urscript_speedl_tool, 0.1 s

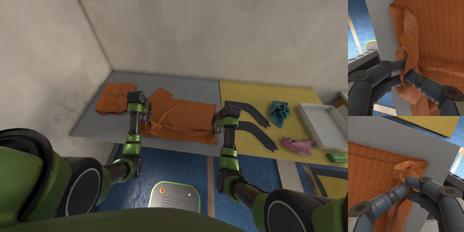R 285 776 390, -4 96 -28, 22 -27 -94, 0, tips 0 -5 141, 12 7 144, -12 8 144. L -186 725 444, -4 95 -30, 37 29 88, 0, tips 0 5 140, 12 -8 144, -12 -8 144. Base. Head 8 56. Camera 853, 0 83 56, 100 0 0

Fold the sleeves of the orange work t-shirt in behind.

speedl(in_tool([0.018, -0.045, 0.009, -0.22, -0.09, 0.00]), a=5) # right
rq_move(255) # right
set_thumb([0.000, 0.000, 0.000]) # right
set_index([0.000, 0.000, 0.000]) # right
set_middle([0.000, 0.000, 0.000]) # right
speedl(in_tool([0.028, 0.072, 0.036, 0.17, -0.05, 0.04]), a=5) # left
rq_move(255) # left
set_thumb([0.000, 0.000, 0.000]) # left
set_index([0.000, 0.000, 0.000]) # left
set_middle([0.000, 0.000, 0.000]) # left
set_base([0.000, 0.000, 0.00])
set_head([0.00, 0.00])
